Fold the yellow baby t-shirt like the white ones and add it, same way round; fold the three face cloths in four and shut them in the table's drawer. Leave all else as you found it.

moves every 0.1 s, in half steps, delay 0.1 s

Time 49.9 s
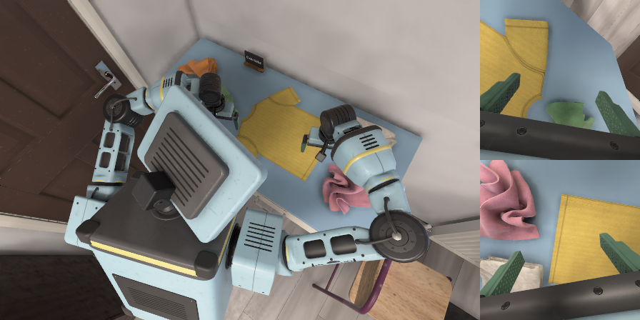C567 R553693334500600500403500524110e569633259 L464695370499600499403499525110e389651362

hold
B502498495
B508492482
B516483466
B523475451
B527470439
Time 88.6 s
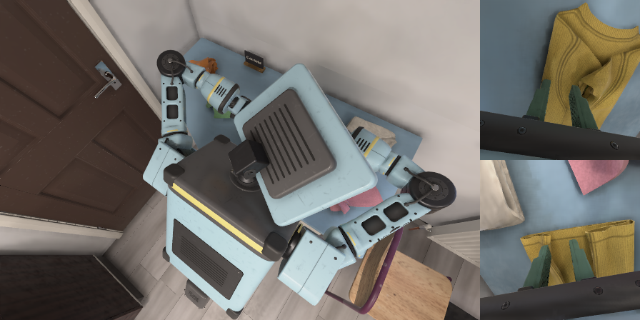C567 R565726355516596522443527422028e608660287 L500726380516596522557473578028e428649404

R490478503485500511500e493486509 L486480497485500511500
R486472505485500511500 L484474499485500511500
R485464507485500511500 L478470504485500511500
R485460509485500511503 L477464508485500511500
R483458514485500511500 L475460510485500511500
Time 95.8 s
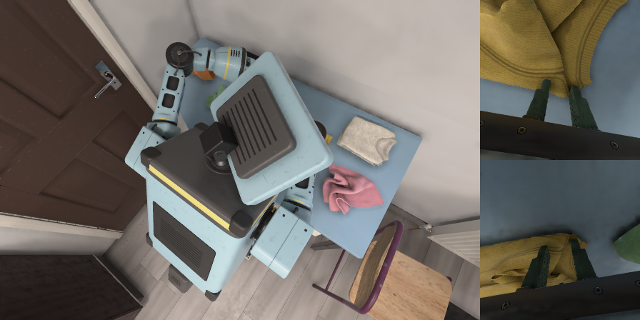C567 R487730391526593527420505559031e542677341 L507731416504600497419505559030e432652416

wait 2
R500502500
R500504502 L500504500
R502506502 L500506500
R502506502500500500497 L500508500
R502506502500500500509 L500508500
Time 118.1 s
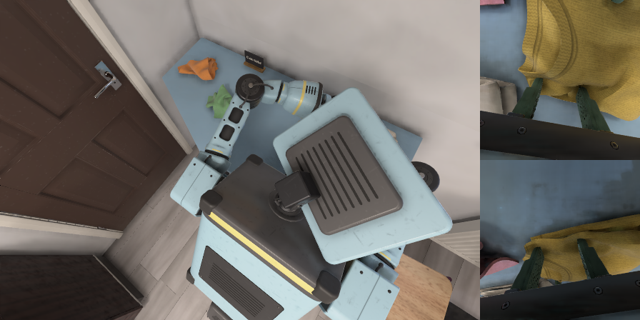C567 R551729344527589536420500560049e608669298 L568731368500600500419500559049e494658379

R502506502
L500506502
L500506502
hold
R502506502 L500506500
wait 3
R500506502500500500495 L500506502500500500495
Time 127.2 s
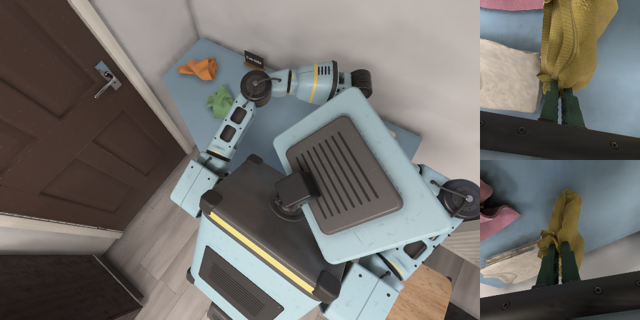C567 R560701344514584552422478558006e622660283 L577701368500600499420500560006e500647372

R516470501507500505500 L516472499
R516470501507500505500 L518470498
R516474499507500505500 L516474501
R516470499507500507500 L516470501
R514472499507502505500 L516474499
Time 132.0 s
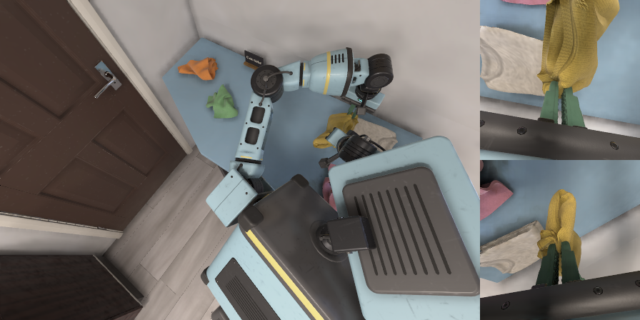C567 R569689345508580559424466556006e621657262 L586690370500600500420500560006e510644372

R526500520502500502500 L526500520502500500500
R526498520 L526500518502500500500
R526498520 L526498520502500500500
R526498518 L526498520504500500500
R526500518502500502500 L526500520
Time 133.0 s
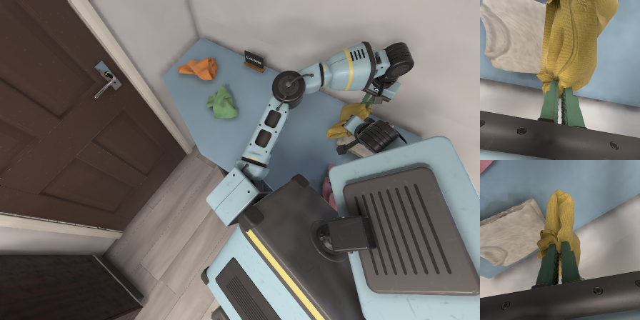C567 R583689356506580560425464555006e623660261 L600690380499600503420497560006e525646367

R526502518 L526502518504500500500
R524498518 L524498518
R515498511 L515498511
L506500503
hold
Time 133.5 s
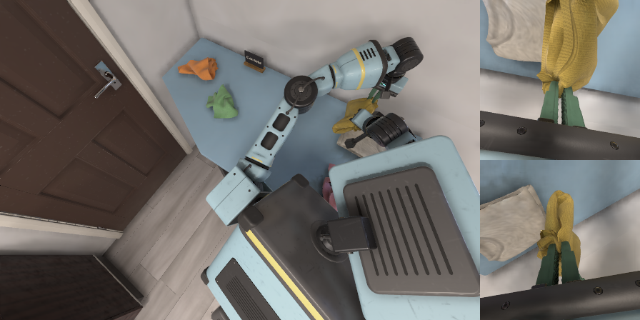C567 R589689361505580560425463555006e623661261 L606690384499600505420497560006e533647362

hold
hold
hold
hold
R500500498
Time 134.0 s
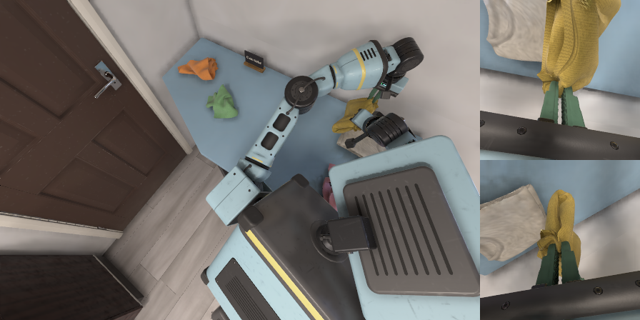C567 R589689361505580560425463555006e623661261 L606690384500600505420497560006e533647362

hold
L502500500
hold
L500500500
hold
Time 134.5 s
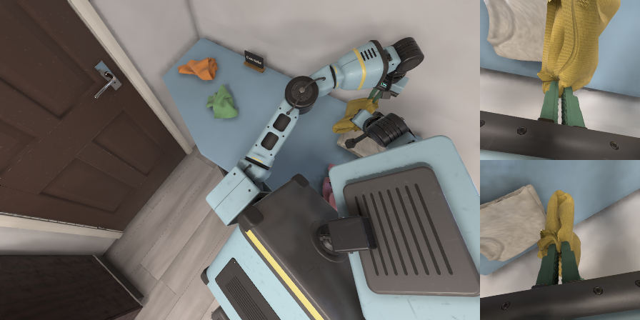C567 R589689360505580560425463555006e623661261 L607690384500600505420497560006e533647362

hold
R502504500 L500506500500500502500
R502514500 L502514500
R502520498500500498500 L502520500502500502500
R502520498498500496500 L502518500502498502500
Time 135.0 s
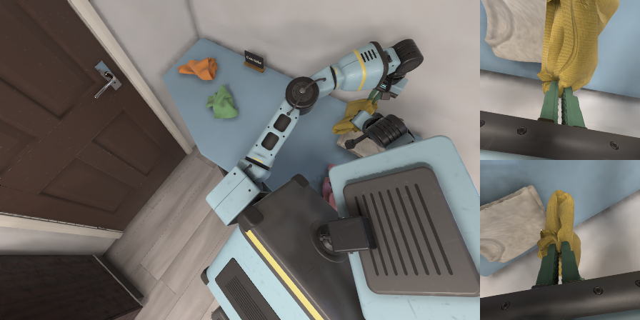C567 R589691360505580560425463555006e623662261 L607692384499600505420496560006e534648362

R502518498 L502518498502498504500
R504520498498500498500 L504520496502500504500
R506522497498500498500e502502500 L506522495
R506522495498500496500 L508522495e508502495
R507520493497500494500 L509522493e508502495
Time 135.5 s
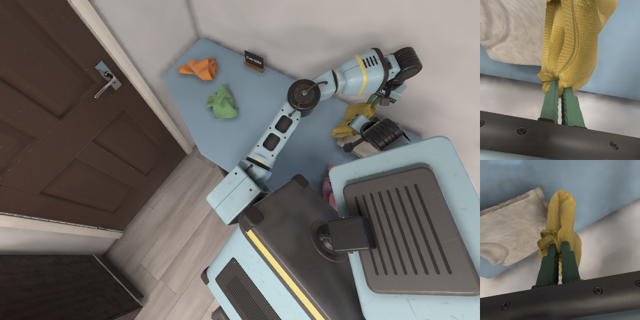C567 R590697360508581558424466556006e624664261 L608698384496600507420493559006e535650362

R511518491497500494500 L511516491e506506497
R513524491496500496500 L511524491e510512497
R513522491496500496500 L513522491
R513522489496500496500 L515522491
R515522489495500494500 L515522489
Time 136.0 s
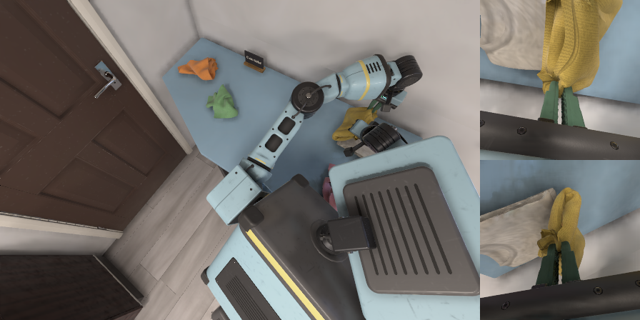C567 R593702357511582556423472557006e625665260 L611703381496600507420493560006e537652361

R517522488495500494500 L517522488
R517522486495500494500 L517522488500500498500
R517524486495500494500 L517524486
R519524486493500495500 L519524484498500498500
R521524486493500495500 L521522486
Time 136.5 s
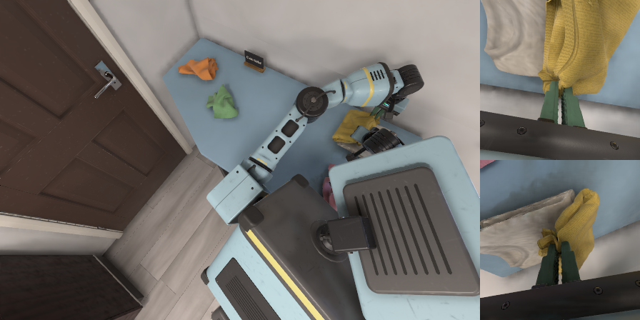C567 R598708354515584552421478558006e627667258 L615709378497600506420494560006e541656359

R521522484493500495500 L521522486500500498500
R519520484493500495500 L519522484500500498500
R519520486493500495500 L519520486
R519518486493500495500 L519518486498500498500
R517516486493500493500 L517518486498500496500
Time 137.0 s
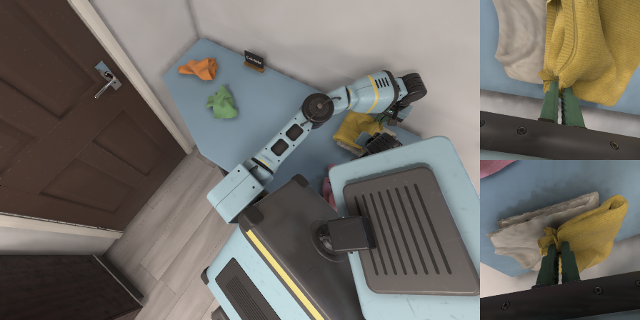C567 R603714350520586547420486559006e629668256 L621715374499600505420496560006e546660356

R517516486495500492500 L515516489
R515516489495500494500 L517514488
R517514488493502495500 L517514486498500498500
R517514488493502495500 L515514489
R515512491493500495500 L515514491498500498500
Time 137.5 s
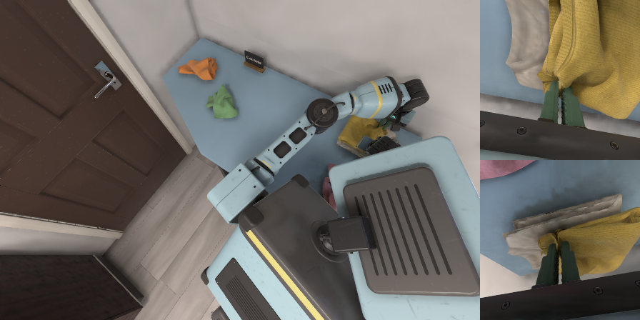C567 R608718347525587543420493560006e630669255 L625719371501600504420498559006e549663353

R515514489493500493500e500494500 L515512489
R511512491493500495500e498492502 L511510491500500498500
hold
hold
hold
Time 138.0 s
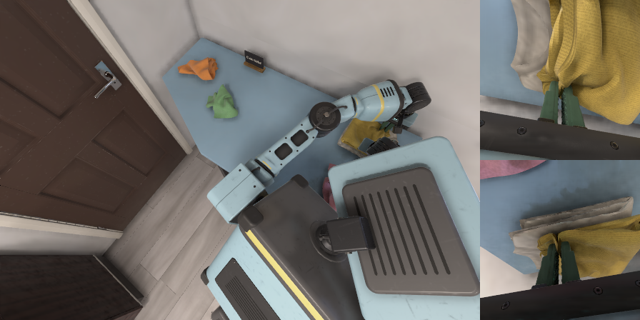C567 R609719345528587541420498560006e630668255 L627720369502600503420499560006e551665351

R504506498 L502504500
R504502498
L502504500
R504504500
L502504500
hold
R502504500500500500510 L502504500
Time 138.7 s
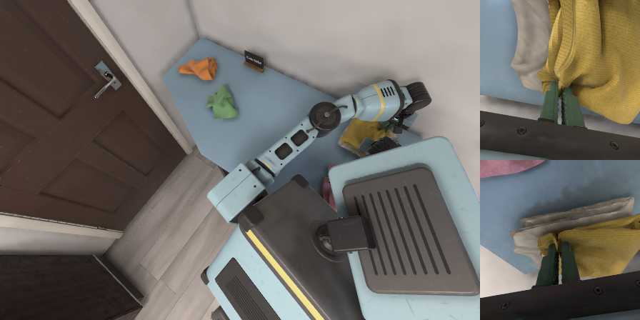C567 R610719345528587540420498560006e630668255 L627720369502600503420499560006e551664351

R504504498 L504504498
R506504495 L506504495500500500506
R506502495498500500497 L506504495
R506502497498500500503 L506502497498500500507
R506502497 L506502497
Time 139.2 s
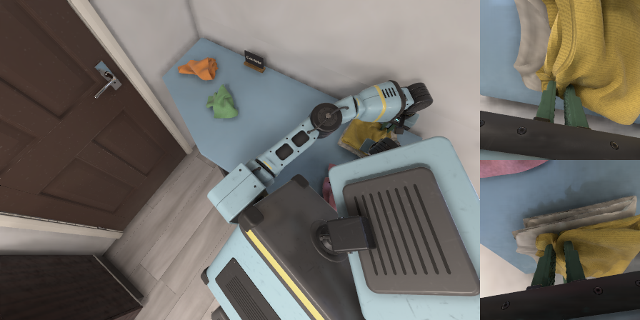C567 R611719344528587540420498560013e631668254 L628720368502600503420499560013e552665350

R506504495500500500507 L506502495500500500506
R506502495 L506502497
R504502498500500500507 L506502497500500500507
R506502497 L506504495
R506502497500500500506 L506502495500500500506
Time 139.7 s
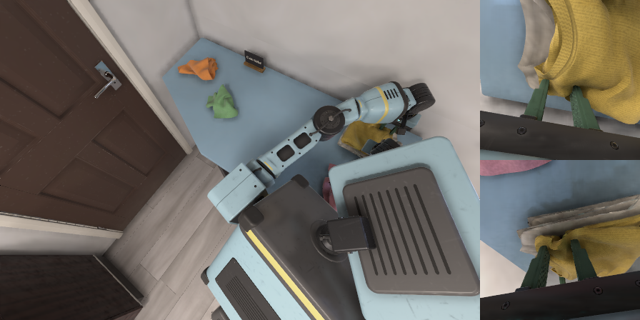C567 R612719343528587540420498560033e632668253 L630720367502600503420500560032e554665347

R506502495 L506502497
R504502496500500500507 L506502497500500498507
R506502497 L506502497
R504502498500500500507 L506502497500500500506
R504502498 L506502495
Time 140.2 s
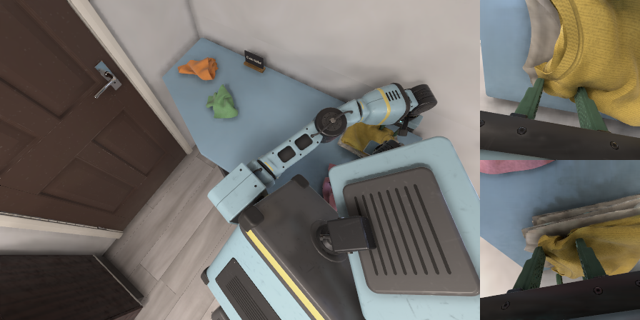C567 R614719342528587540420498560045e633668251 L631720366502600503420500560045e555666346

R504502498 L506502495
hold
hold
hold
R498488496498500500504 L500486500502500498505
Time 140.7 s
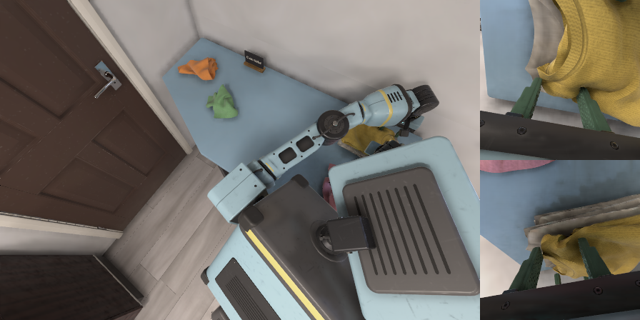C567 R614719342528587540420498560052e634668250 L632721366502600503420500560051e556666344

R493476493498500500508 L496472498504500498509
R489468493 L492464499504500496500
R488468495498500498505 L492464499502500496505
R490468495 L494464501502500498500
R490468495500500498504 L494466501504500498504
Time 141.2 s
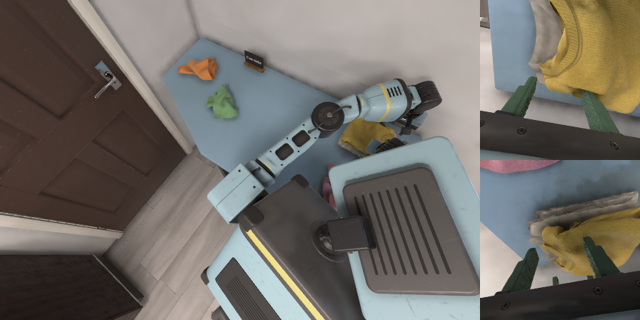C567 R612712340528588539420499560065e633665250 L630713365505600506420500560065e552661348

R491468493 L494464499504500498500
R490470495e496476500 L492466499504500498500
R494482497498500500500 L496480500502500498500
hold
L500504500
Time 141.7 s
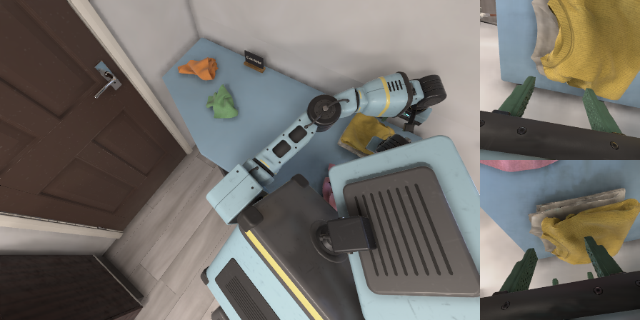C567 R610705339529588539420500560069e632660250 L629705365507599508420500560069e549656351

hold
R500498500500500500494 L500498498500500500494
R508500501502500500500 L506504497
R516504505502500498494 L512508495498500502494
R521508506502500498500 L513510493496500502494
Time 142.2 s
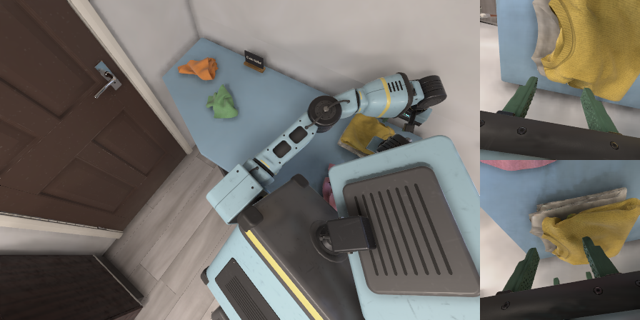C567 R611706339529587539420500560058e633660250 L630706365506599508420500560062e550656350

R519508506502500498494 L514508495496500502500
R514508505502500498500 L510510497496500502494
R514508505504500498494 L508512495
R512510505 L508512495498500502494
R508510503502500500494 L508512497498500502500
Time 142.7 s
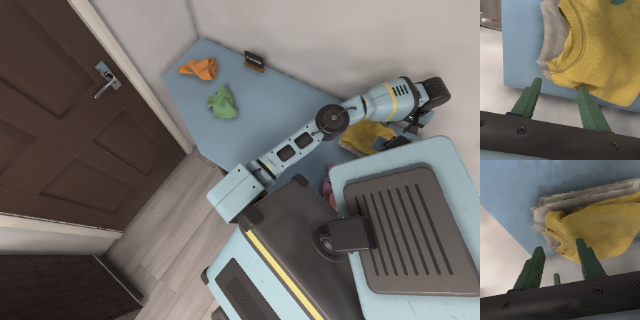C567 R616708341531586541420500560045e634662249 L633709364504600505420501560046e555659344

R506510501502500500500 L504512498496500502494
R504512502502500498494 L502512500496500502500
R502514502 L500514500498500502494
R498514502502500500494 L500516500
R498514500 L498518502500500500494
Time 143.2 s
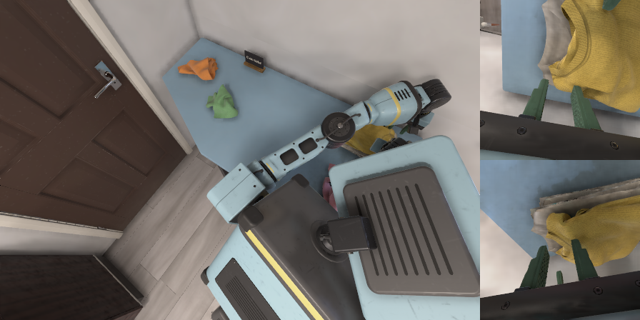C567 R617711341531585542420500560027e634664249 L633712363502600502420500560033e559662339

R498516500500500500494 L498520502
R498516502 L498518502500500500494
R496516502500500500494 L498514502
R496514502 L498512502502500500494
R496510502500500500495 L496510504
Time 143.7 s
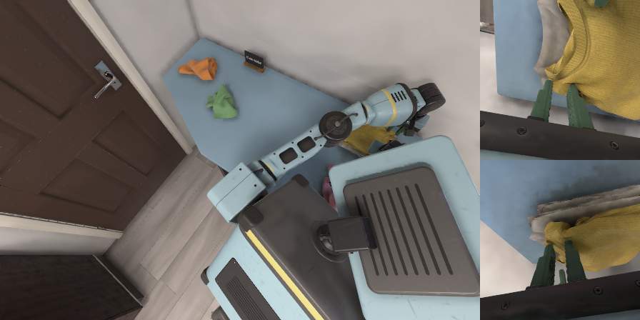C567 R616715341531585542420500560015e634666249 L633717364502600502420500560016e558664341

R496508504 L494510505500500500494
R494508505500500500497 L492508505
R493510507 L492508505
R491508507500500500497 L491508507500500500497
R489506507e491496513 L491508507
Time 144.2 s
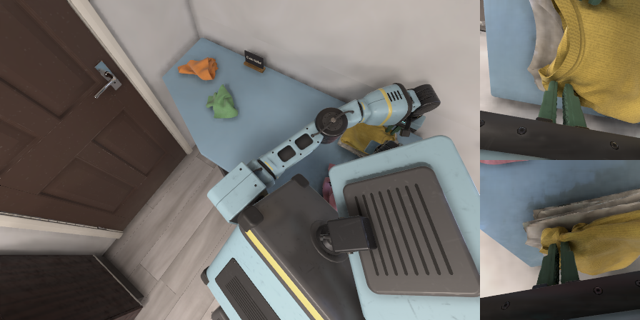C567 R615718343532585542420500560000e633668251 L631719365502600503420500560003e555665345

R489506507500500500507 L491506509e487496515
R489504509 L489502509
R491502509 L489500509
hold
L498502502
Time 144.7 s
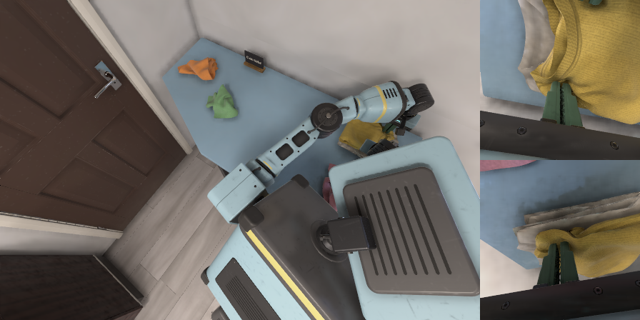C567 R612719345531585542420500560004e631668254 L628720367502600503420500560003e552664349

R500500500
hold
hold
hold
R500482498500500500504 L498480500498500496505
R498464498500500500505 L498460500495500494506
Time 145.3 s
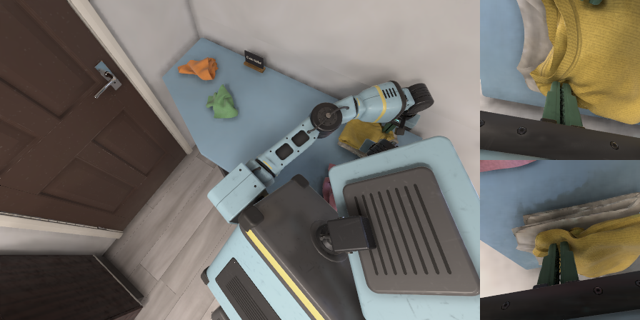C567 R612719345531585542420500560004e631668254 L628720367502600503420500560003e552664350

R496456496 L496452500495500494500
R493460493 L496458498495500494507
R495468492 L494466501495500492500
R493474493500500500515 L492474501493500493508
R491480489e503480494 L486484501489500487500
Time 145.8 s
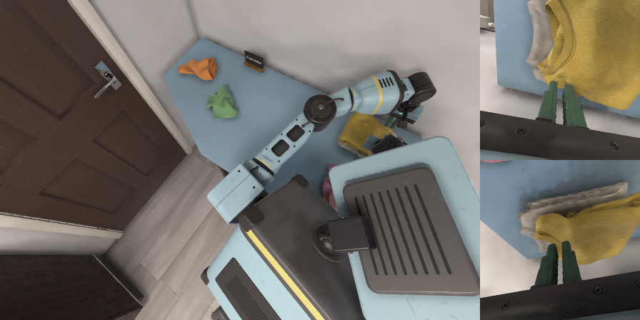C567 R611708343532585542420500560015e631663253 L627709367509600498420508560016e547659354

R489484487502500498515 L480490504484500479508
R486486483 L469492509480500478500
R484488479502500498513 L461494511478502476508e417512562
R482488476 L453492514480502476500
R479490472502500498513 L445492515480500478508
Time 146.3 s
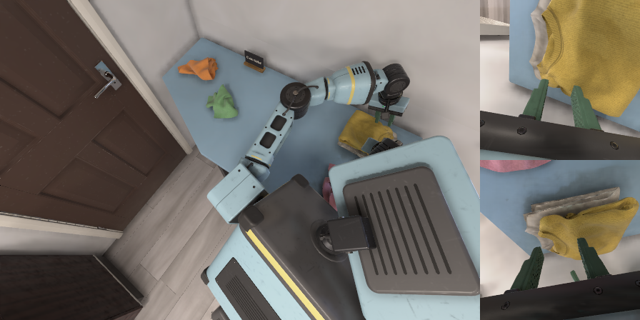C567 R607704339533584544420500560050e632659251 L620706369527595483424532557034e531660368

R475490468504500498500 L443492515480500476500
R473492466502500498514 L445494517480502476508
R471494462502500498500 L449494517480502478500
R468494459502500500513 L453496516480500478500
R466496457502500500500e503484490 L459500514480500478500
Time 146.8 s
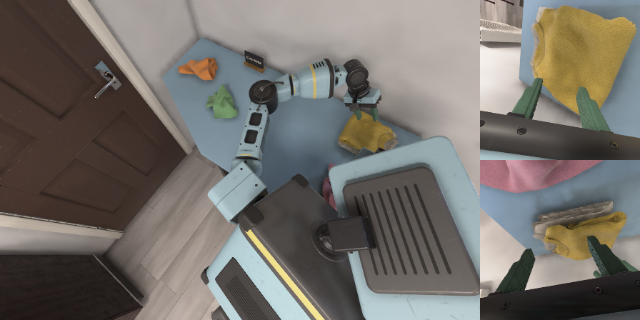C567 R600702329535582546420500560084e634658248 L605704373547582466434557549050e506668379

R468498459502500498500e501486494 L463504513482502478500e435528510
R482500474e502494496 L467512513484502477500
R493500491 L469520513482500478500
L469528513482500478500
L469530511482500478500
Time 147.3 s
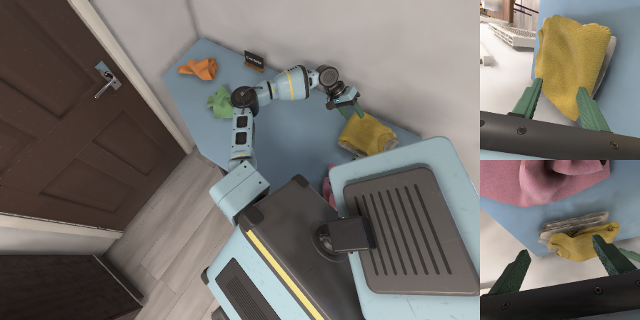C567 R595701322535581547420500560090e634655246 L596707376562563454449577538050e489676381

L471532511484500479500
L475534512484500479500
L487522509491500487500
hold
hold
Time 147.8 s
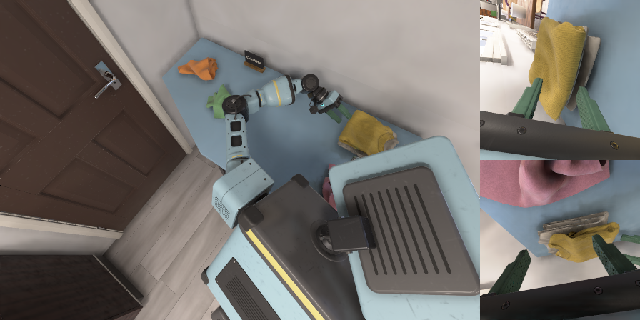C567 R594701323535581547420500560090e634655247 L590714379571547448463588528050e479686380

hold
L504510496500500500503
L507518493500500500507
L509520491
L511516491500500500503
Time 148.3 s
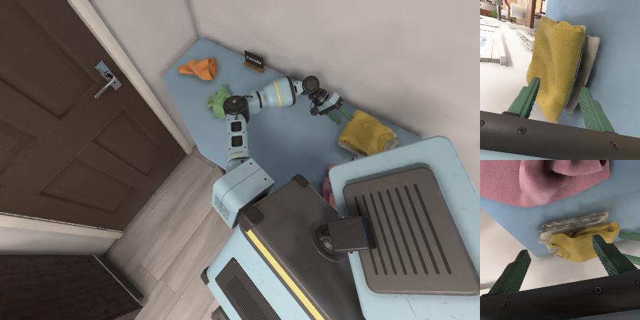C567 R595701322535581547420500560090e634655247 L591717378571547448463588528057e480687380

L511512491
L511508493
L511506493
L513502491
L513500489
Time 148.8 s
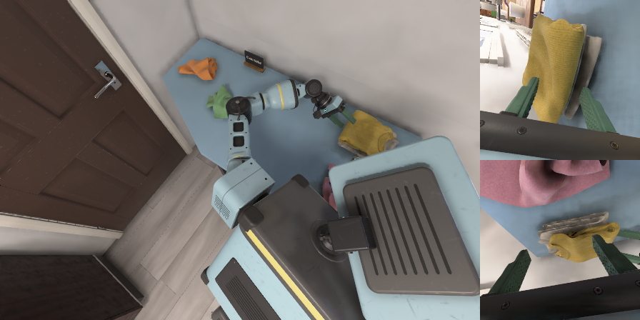C567 R595701322535581547420500560090e634655247 L594719376571547448463588528060e482689380

L513500489
L515502489
L515500491
hold
L502500498
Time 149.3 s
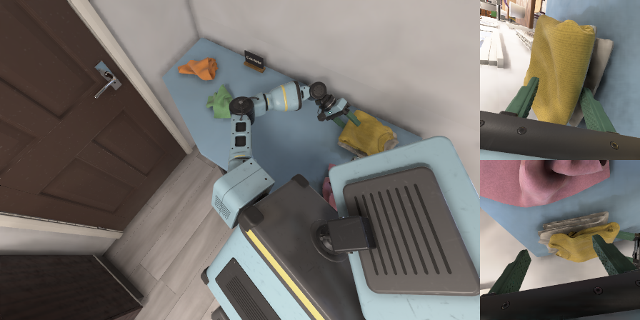C567 R595701322535581547420500560090e634655247 L598719373571547448463588528060e485689380

hold
L500500500
L500500500500500500497
hold
L502498498500500500497
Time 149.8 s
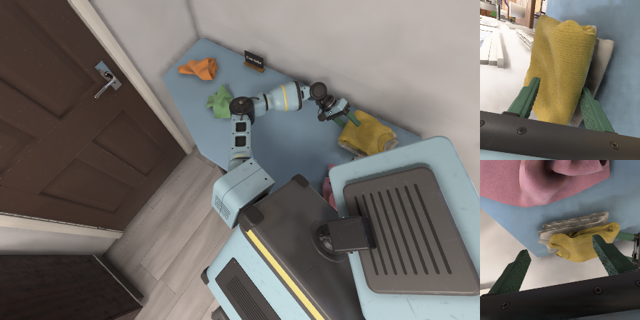C567 R595701322535581547420500560090e634655247 L598719373571547448463588528057e485689380

L504498498
L504498498500500500497
hold
L502500500500500500497
hold
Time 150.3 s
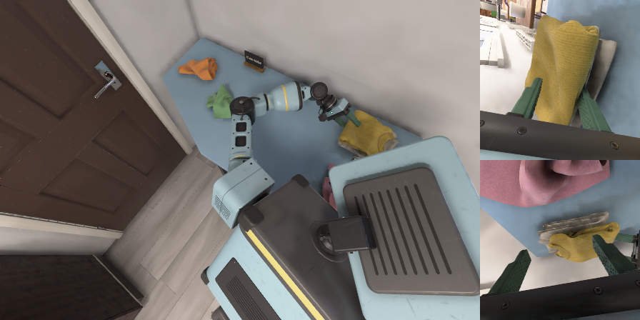C567 R595701322535581547420500560090e634655247 L598719372571547448462588528047e485689380

L502500500500500500497
hold
L500500498500500500497
hold
L500500500500500500497
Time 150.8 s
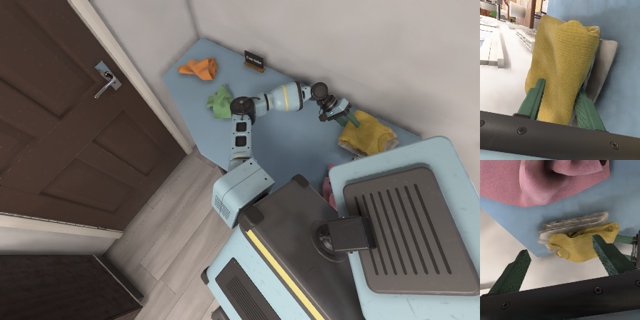C567 R595701322535581547420500560090e634655247 L599719372571547448462588528042e486689380

hold
L500500500500500500497
hold
L500500500500500500497
hold
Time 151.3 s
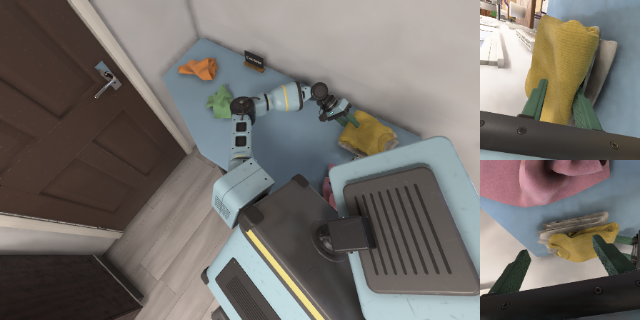C567 R595701322535581547420500560090e634655247 L599719372571547448462588528032e486689380

L500500500500500500497
Le502492502
L500500500500500500497
hold
hold
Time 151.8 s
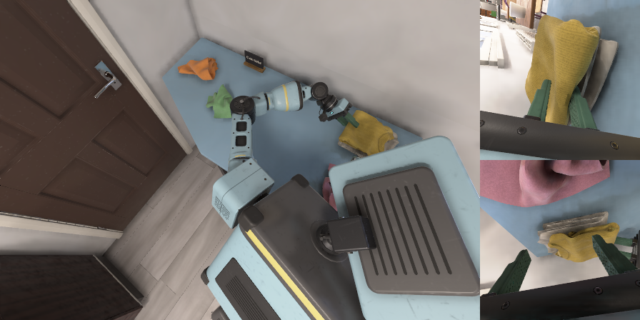C567 R595701322535581547420500560090e634655247 L599719372571547448462588528027e486688380

L500500500500500500497
hold
L502500500500500500497
hold
L500500500500500500497
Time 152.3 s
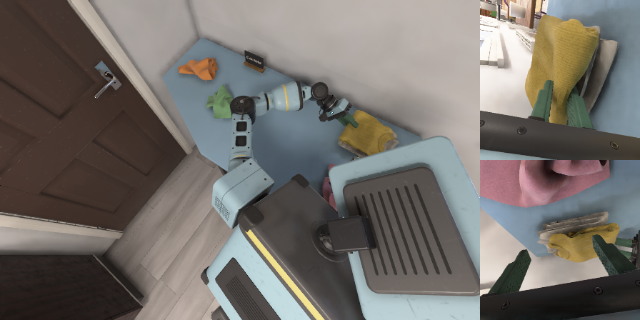C567 R595701322535581547420500560090e634655247 L599719372571547448462588528021e486688380

hold
L500500500500500500497
hold
L500500498500500500497
hold
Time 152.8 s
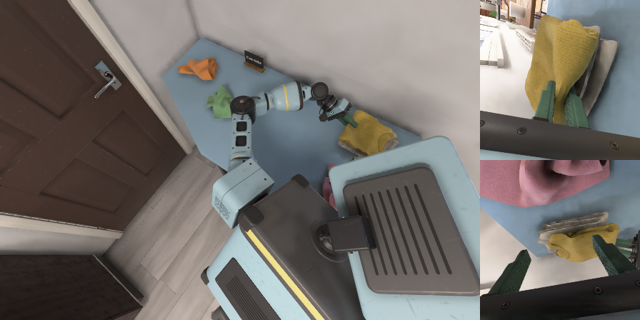C567 R595701322535581547420500560090e634655247 L599719372571547448462588528012e486688380

L500500500500500500497
hold
L502498500500500500497
hold
hold
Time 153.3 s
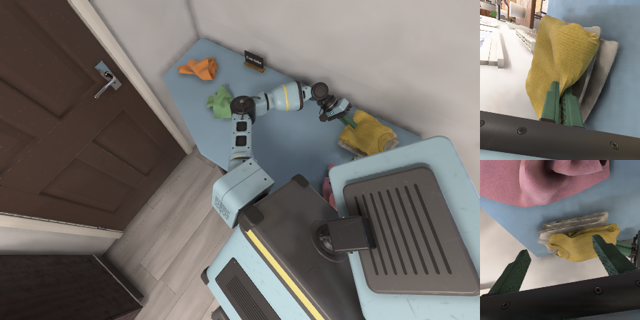C567 R595701322535581547420500560090e634655247 L599719372571547448462588528004e486688380

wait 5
L498488500500500502500
L496476502503500506500
L496470502505500508500
L498470502507500507500
L498468500507500505500
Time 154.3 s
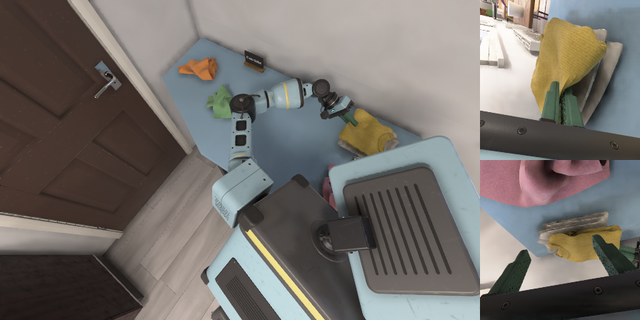C567 R595701322535581547420500560090e634655247 L598715372570550449459587529004e486685381

L498468500505502506500
L498468500505500508500
L500466500505500508500
L500466500507500509500
L502466500509500511500
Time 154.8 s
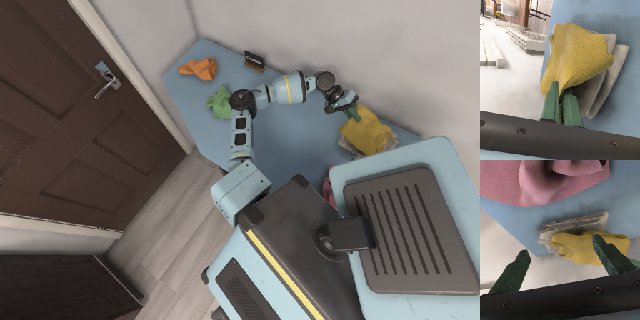C567 R595701322535581547420500560090e634655247 L598706372566557451454582534004e487680381

L504464498509500511500e516466501
L507464493509500513500e518462498
L509462493509500513500e524462498
L511462491509500513500
L513462489509500513500
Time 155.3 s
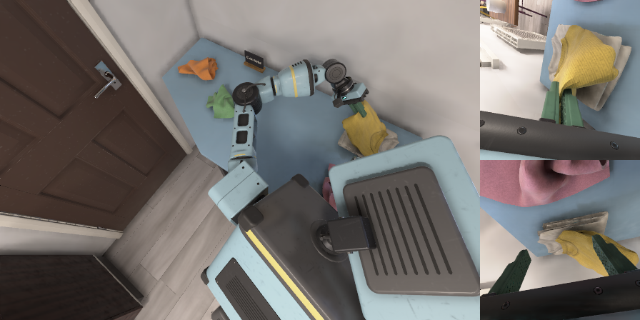C567 R595701322535581547420500560090e634655247 L599696372559568456446574540004e492671381

L515460489509500511500
L517464488509500511500
L517466486509500513500
L517468486511500513500
L519472486511500511500
